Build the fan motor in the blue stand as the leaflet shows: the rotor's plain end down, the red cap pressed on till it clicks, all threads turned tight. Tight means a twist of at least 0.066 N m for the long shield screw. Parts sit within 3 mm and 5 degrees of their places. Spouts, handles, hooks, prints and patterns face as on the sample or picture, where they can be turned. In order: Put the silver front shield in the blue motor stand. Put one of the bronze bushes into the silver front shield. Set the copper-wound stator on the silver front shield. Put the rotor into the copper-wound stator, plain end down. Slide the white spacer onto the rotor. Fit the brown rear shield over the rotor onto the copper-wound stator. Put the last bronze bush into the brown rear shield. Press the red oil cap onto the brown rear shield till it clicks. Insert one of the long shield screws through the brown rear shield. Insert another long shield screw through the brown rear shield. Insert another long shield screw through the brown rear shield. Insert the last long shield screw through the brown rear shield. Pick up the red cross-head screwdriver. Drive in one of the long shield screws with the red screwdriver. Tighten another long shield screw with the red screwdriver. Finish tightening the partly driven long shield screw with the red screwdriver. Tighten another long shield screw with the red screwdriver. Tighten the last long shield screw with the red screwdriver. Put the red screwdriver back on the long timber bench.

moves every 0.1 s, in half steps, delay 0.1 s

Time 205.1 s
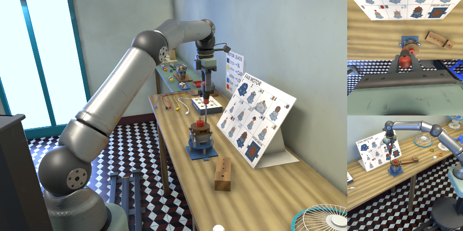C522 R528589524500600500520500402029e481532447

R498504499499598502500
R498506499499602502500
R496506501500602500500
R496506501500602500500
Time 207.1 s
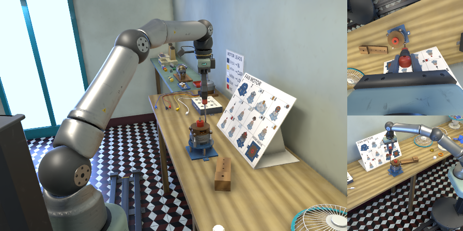C522 R526589525499600500513500599029e469533456

hold
hold
R504506501500538500500
R503506503500574500500
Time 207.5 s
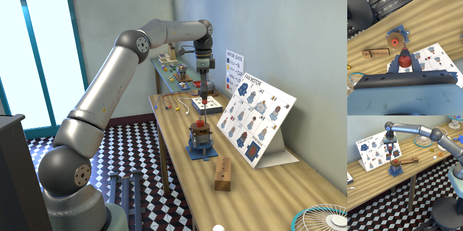C522 R526589525500600500520500598029e469533456

R503506503501586498500
R499506502500588500500
R502506501500590500500
R501506502500590500500
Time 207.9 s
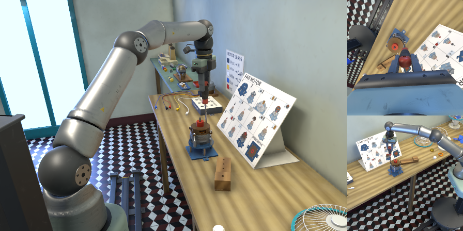C522 R527589525500600500574500567029e467534458

R502506501500590500500
R502506501499584502500
R500506500499554502500
hold
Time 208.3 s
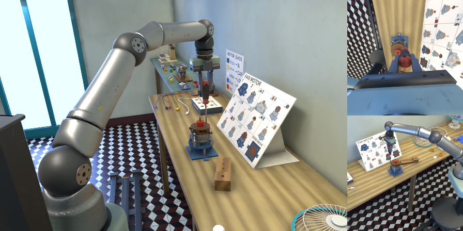C522 R528589525500600500599500514029e466535459

hold
hold
R498498499499488502500
R498488499499474502500
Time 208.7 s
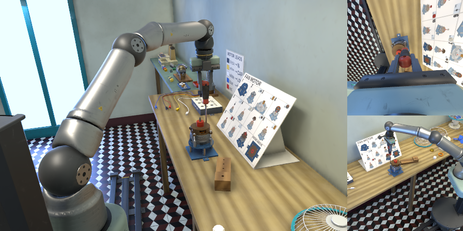C522 R527589525501600500599499512029e466535459

R495472497499478502500
R492460490500488500500
R490442485500490500500
R485430477500488500500
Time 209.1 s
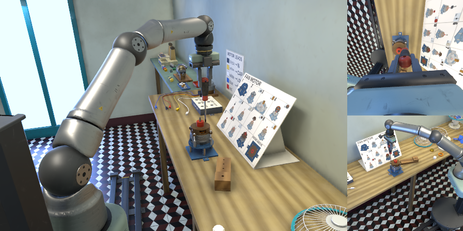C522 R526583524500600500597500526029e466532457

R479442470500484500500e473462478
R471466461500480500500
R465502451500476500500
R465530445500472500500
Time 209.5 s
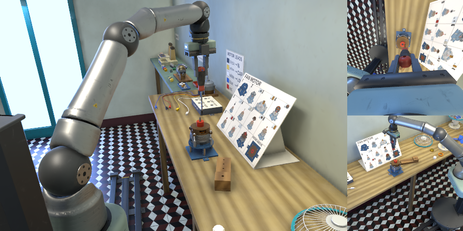C522 R521573517500600500592500539029e457521450

R465540451500474500500
R473540462498480499500
R483532473498486499500
R488522484499484502500
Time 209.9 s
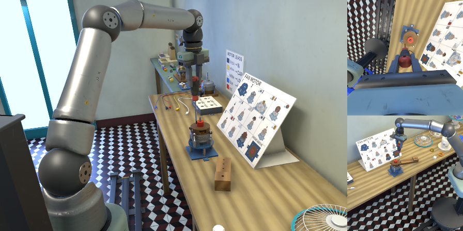C522 R514581507500600500584500554029e451513442

R494512492499454502500
R497504497500418500500
R498500499500402500500
R499500498500400500500
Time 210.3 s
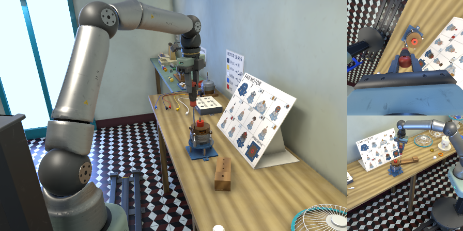C522 R513584505500600500552500585029e452512439

R499500498500398500500
R499500498502398501500
R499500498500398500500
R501500496500400500500
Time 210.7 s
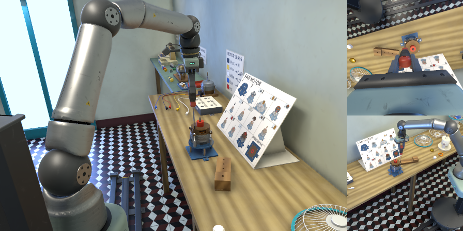C522 R513584504500600500478500598029e455511436

R501500498500398500500
R501500496500398500500
R501500498500398500500
R502500499500398500500
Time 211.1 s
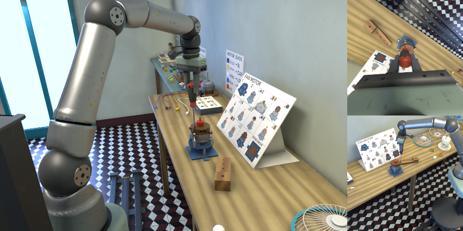C522 R513584504500600500416500554029e458510433

R502500499500398500500
R502500499500398500500
R502500499500400500500
R504502499500400500500
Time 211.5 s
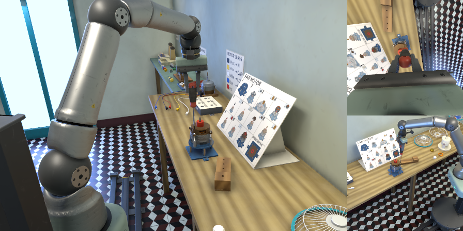C522 R513584504500600500402500479029e461510431

R502500501500398500500
R502500501500398500500
R502500501500398500500
R503500503500398500500
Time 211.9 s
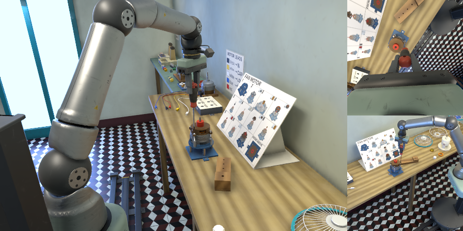C522 R514584504500600500444500417029e465511429

R501500502502398501500
R501502502502398501500
R501502502500398500500
R501502504500406500500
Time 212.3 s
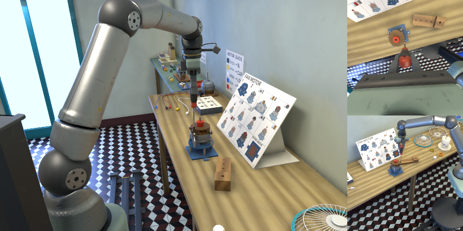C522 R514585504500600500519500402029e469512428

R499504502500442500500
R499508498500480500500
R500508500
R502504501
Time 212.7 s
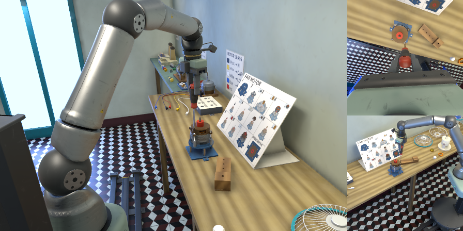C522 R514586504500600500552500415029e470512427

hold
hold
hold
R499506504500492500500
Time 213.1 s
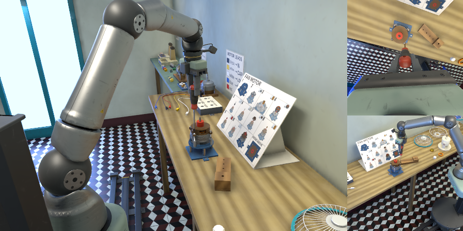C522 R515586504500600500552500415029e470512427

R500512506500488500500
R503516505
R502514501500506500500
R499508498500544500500
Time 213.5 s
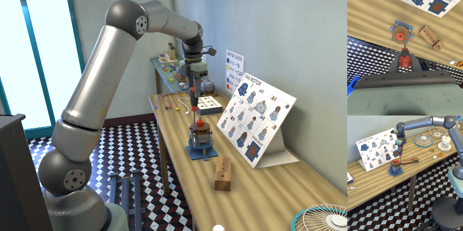C522 R515589505500600500555500416029e471513428

R499504498500582500500
R499504498500598500500
R499504498500602500500
R497504497500602500500
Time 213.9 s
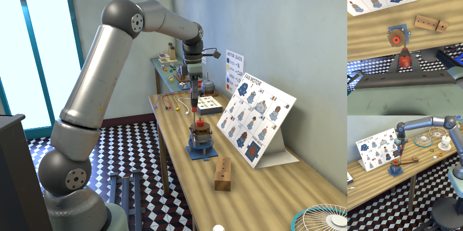C522 R515589504500600500490500400029e468512430

R496504499500604500500
R496504501500604500500
R496506501500602500500
R496506501500602500500
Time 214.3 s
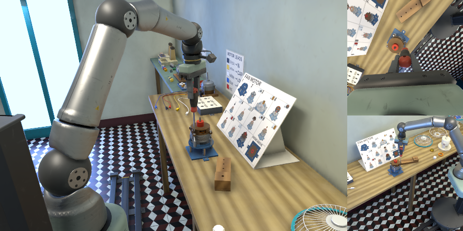C522 R514589504500600500424500436029e464511432

R495506503500602500500
R497506503500602500500
R497506503502604499500
R497506503502604499500
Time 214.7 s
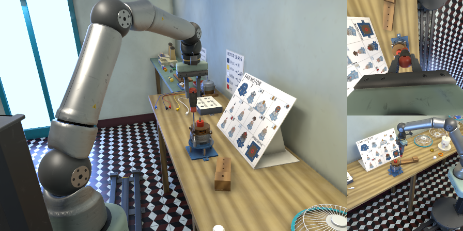C522 R513589504500600499400500507029e460511434

R498506506502602499500
R500506506501602498500
R500506506501604498500
R503506505502604499500
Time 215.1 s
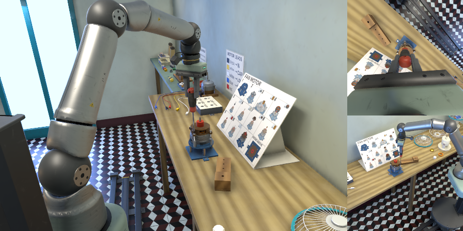C522 R512589505499600499433500574029e457512437

R503506503502604499500
R503506503501604496500
R503506505501604496500
R505506503501604498500
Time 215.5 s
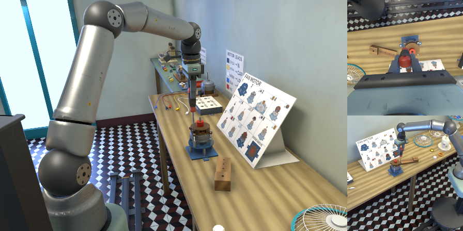C522 R513589505499600500504500600029e454513440

R506506502501604498500
R504506501499604496500
R504506499499604496500
R506506500499604498500
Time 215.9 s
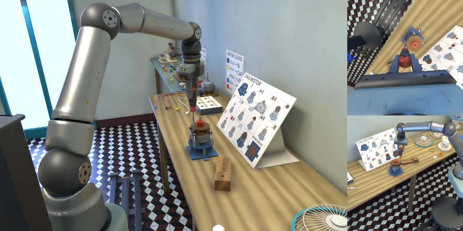C522 R513589506499600500571500570029e451514443

R505506497499608498500
R503506497499606498500
R503506497499604498500
R503506497498592499500
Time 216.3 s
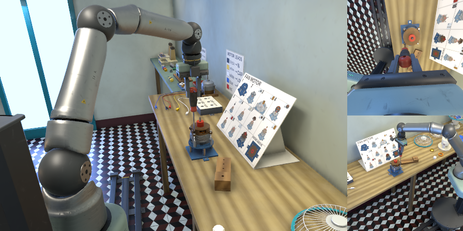C522 R514589505500600501600500504030e448515445

R501506496498578499500
R502506499498572499490
R502506499498566499490
R502506499500546500490
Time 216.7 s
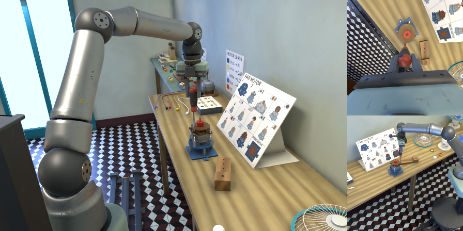C522 R514589505499600500591501458032e446517448

R501506498
hold
hold
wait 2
R500498500499490498500
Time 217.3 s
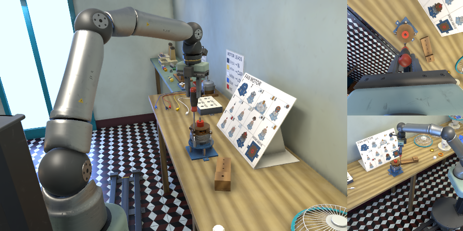C522 R514589505499600501588501452031e445517448

R500488500499476498500
R501474504500480500500
R497466512500488500500
R493466535500484500500
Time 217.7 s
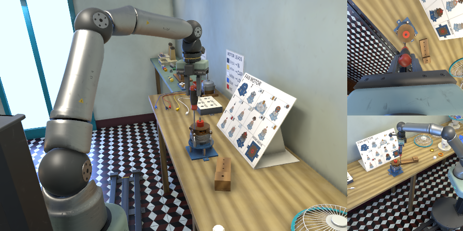C522 R514586506500600500593500463031e446516447

R489470557500476500500
R488484561500476500500
R488498553500478500500
R492508537502484501500
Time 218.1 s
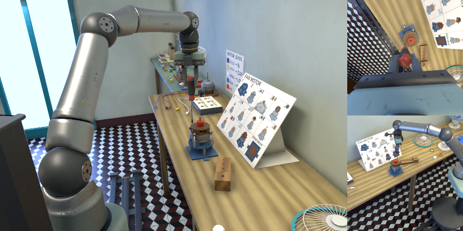C522 R511581517500600499598500479031e449521453

R498512524502482501500
R497508512500450500500
R497504505500416500500
R499500502500402500500
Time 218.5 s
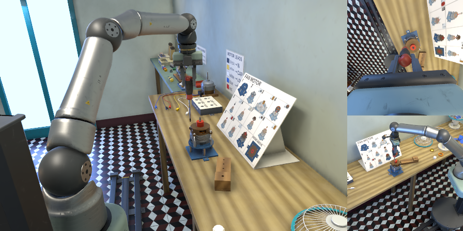C522 R510583522500600500600500509031e451523454

R500500500500398500500
R498500499502398501500
R498500499502398501500
R498500499500398500500
